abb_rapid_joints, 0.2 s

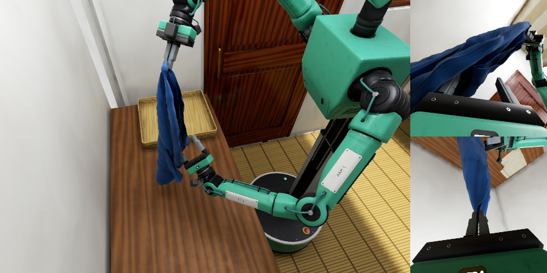R joints 134 10 -130 74 -27 40 162, 723 58 1525, 37 55 -75, -83 56 0, 4. L joints 35 29 -58 72 26 52 -104, 688 102 1189, 49 -67 56, -75 1 66, 82. Torso joints 907. Base. Camera 693 741 1944, -9 -66 -75, -99 12 1
T_ROB_R: MoveAbsJ [134.0,9.6,-130.0,74.4,-27.2,39.5,161.6], vmax, fine, tool0;
T_ROB_R: g_MoveTo 3.5;
T_ROB_L: MoveAbsJ [34.8,29.2,-57.6,72.3,26.0,52.2,-103.7], vmax, fine, tool0;
T_ROB_L: g_MoveTo 82.3;
Set_torso [907.5];
Set_base [0.0,0.0,0.0];

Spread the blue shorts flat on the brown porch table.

T_ROB_R: MoveAbsJ [134.1,9.7,-130.0,74.5,-27.2,39.4,161.7], vmax, fine, tool0;
T_ROB_R: g_MoveTo 3.6;
